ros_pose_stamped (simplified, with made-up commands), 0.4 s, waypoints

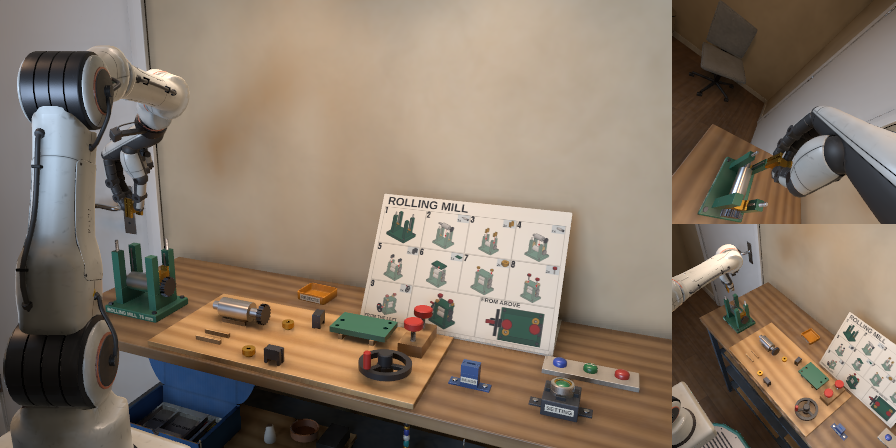R 578 354 266, 17 5 -98, 17 98 8, 13, tips 21 49 176, 34 82 178, 9 83 177, -15 61 80, -31 59 72. Base. Camera -454 -642 609, 87 41 -28, 43 -90 0
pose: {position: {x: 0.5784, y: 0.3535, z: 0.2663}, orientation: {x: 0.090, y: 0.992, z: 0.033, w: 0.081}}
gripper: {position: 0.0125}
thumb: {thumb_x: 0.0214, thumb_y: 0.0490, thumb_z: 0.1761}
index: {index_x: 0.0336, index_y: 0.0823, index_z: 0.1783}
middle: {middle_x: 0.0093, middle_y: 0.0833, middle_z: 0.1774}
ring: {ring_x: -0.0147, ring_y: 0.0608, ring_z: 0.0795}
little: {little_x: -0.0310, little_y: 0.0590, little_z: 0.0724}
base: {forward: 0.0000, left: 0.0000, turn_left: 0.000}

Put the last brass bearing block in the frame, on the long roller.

pose: {position: {x: 0.5917, y: 0.4028, z: 0.2166}, orientation: {x: 0.007, y: 0.996, z: 0.029, w: 0.083}}
gripper: {position: 0.0000}
thumb: {thumb_x: 0.0274, thumb_y: 0.0840, thumb_z: 0.1621}
index: {index_x: 0.0301, index_y: 0.0636, index_z: 0.1712}
middle: {middle_x: 0.0079, middle_y: 0.0666, middle_z: 0.1695}
ring: {ring_x: -0.0151, ring_y: 0.0613, ring_z: 0.0791}
little: {little_x: -0.0303, little_y: 0.0589, little_z: 0.0724}
base: {forward: -0.0001, left: -0.0001, turn_left: 0.000}
